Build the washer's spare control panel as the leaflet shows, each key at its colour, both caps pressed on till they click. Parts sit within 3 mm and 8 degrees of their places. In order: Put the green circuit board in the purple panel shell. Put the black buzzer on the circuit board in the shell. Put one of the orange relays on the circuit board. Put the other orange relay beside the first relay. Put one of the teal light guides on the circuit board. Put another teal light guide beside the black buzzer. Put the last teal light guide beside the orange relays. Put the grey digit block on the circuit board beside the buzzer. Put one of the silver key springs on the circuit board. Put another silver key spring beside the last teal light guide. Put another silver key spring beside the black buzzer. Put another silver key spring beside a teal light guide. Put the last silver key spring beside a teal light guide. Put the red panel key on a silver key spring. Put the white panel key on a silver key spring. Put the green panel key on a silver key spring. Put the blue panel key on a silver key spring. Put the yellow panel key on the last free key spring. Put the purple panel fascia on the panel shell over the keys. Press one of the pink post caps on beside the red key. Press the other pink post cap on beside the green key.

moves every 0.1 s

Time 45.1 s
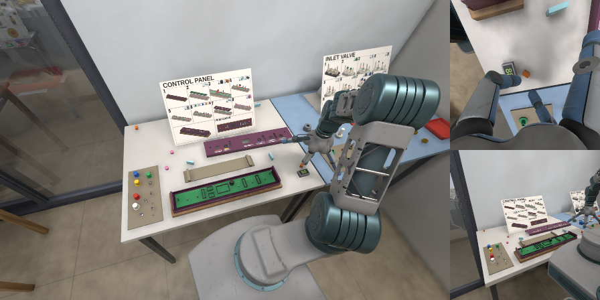C553 R592674371500600500566500575027t500477657i624500638m500523657r376500638e578559321 E477552

R491515502500498500500
R492520502
R496521500
R499518500
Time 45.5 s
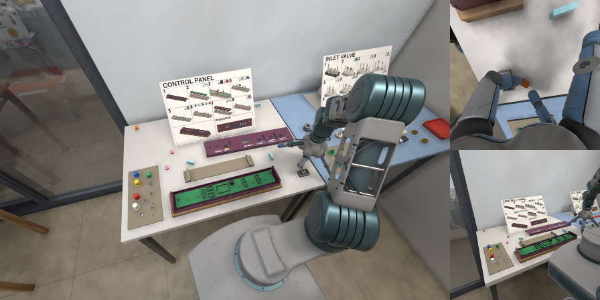C553 R589681372500600499564501577027t500477657i624500638m500523657r376500638e578562326 E477552

R500514500
R500507500
hold
hold
Rt500505500m500495500
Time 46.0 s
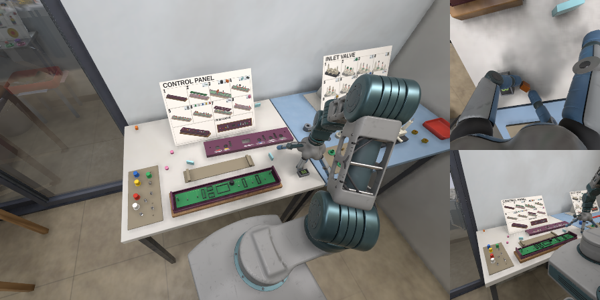C553 R589685372500600500564500577027t500477657i624500638m500523657r376500638e578563328 E477552

hold
Rt500505500m500495500
Rt500505500m500495500
Rt500505500m500495500
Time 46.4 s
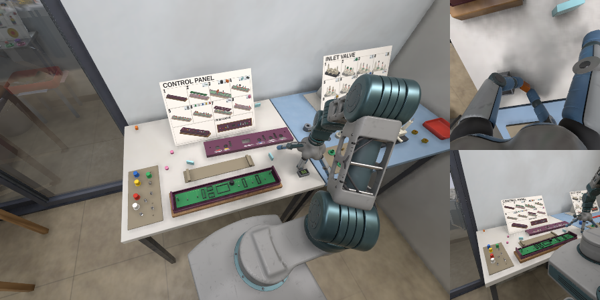C553 R589685372500600500564500577016t500482658i624500638m500518658r376500638e578563328 E477552

Rt500501499m500498499
Rt500504497i496500504m500493496r504500504
Ri493500506m500492495r507500506
Rt500506498m500491496
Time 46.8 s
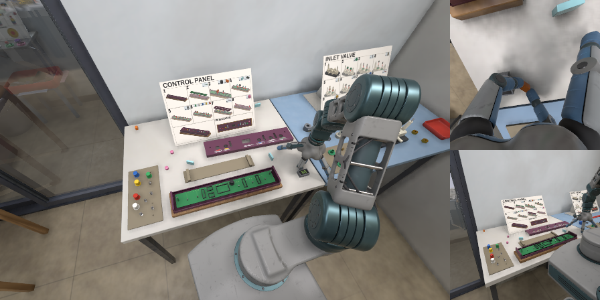C553 R589685372500600500564500577014t500483657i621500641m500517657r379500641e578563328 E477552

Ri493500505r507500505
Ri493500505r507500505
Ri493500505r507500505
Ri493500505r507500505
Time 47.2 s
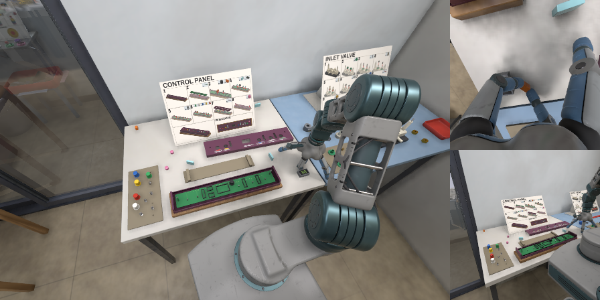C553 R589685372500600500564500577014t500484658i613500647m500517658r387500647e578563328 E477552

R499498500i493500505r507500505
R499489500i493500504r507500504
R497477499
R490465495500502500500i496500502r504500502
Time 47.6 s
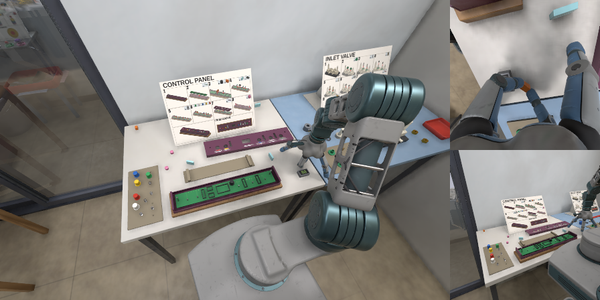C553 R589680372500600500564500577014t500484658i605500652m500517658r395500652e577561325 E477552

R480460491500504500500
R468467486500507500500
R458479482500509500500e482486473
R452490480499510500500e483490478
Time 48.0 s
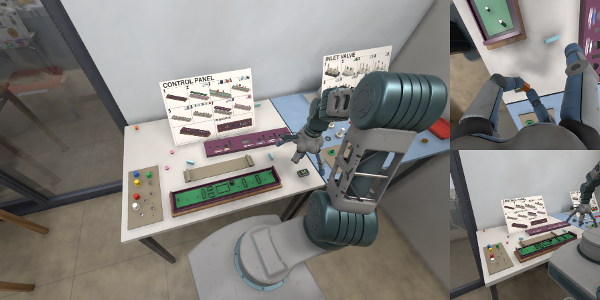C553 R576667366500600501571499570014t500484658i603500653m500517658r397500653e570553313 E477552

R450496479499510500500
R449499479499510500500
R449500479500510501500
R450500478500510501500
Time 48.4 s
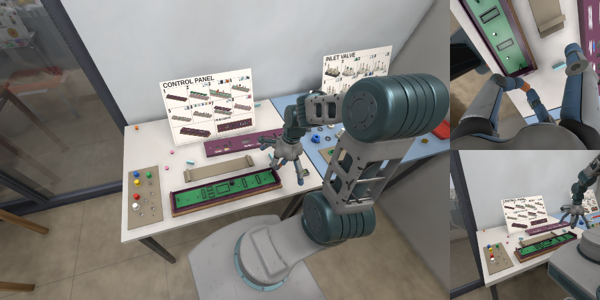C553 R558666358501600500580499560014t500484658i603500653m500517658r397500653e564550307 E477552

R450500478499511501500e490499492
R449500479499511501500e490502493
R450500478500510501500e488502497
R450500478500510501500e487500499
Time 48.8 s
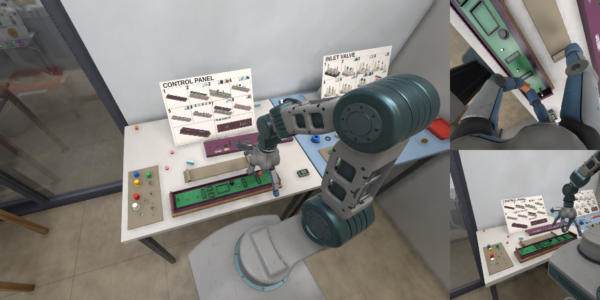C553 R534666348500600500589499545014t500484658i603500653m500517658r397500653e559549304 E477552

R449500479499511501500
R450500478499511500500
R450500479500510500500
R450500479500510501500
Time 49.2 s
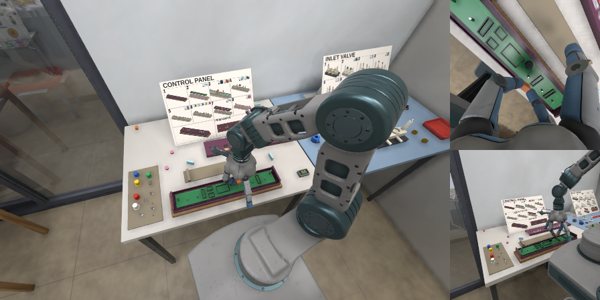C553 R513666339501600500595499531014t500484658i603500653m500517658r397500653e551550306 E477552

R451501479500510501500
R456505482500509501500
R463509487500507501500
R476513494499505501500
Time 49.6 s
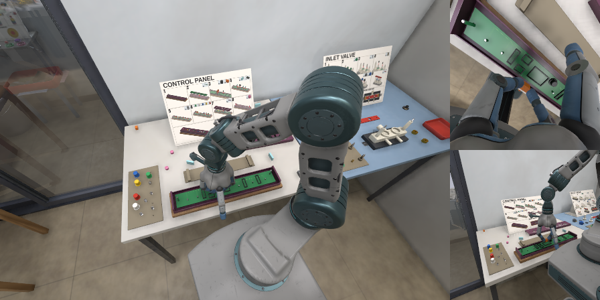C553 R494668331500600500598500518014t500484658i603500653m500517658r397500653e540551310 E477552

R487514499
R495511501
R498506501
hold
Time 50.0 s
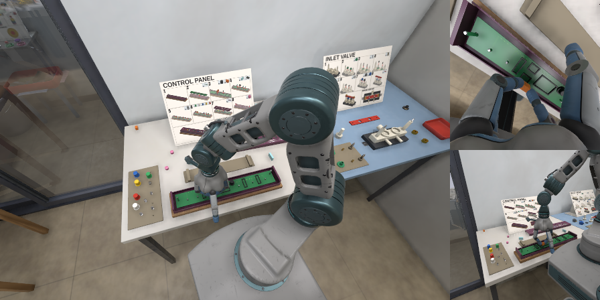C553 R490672331500600500599500516014t500484658i603500653m500517658r397500653e535553312 E477552

hold
hold
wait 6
R499501501
R497502502
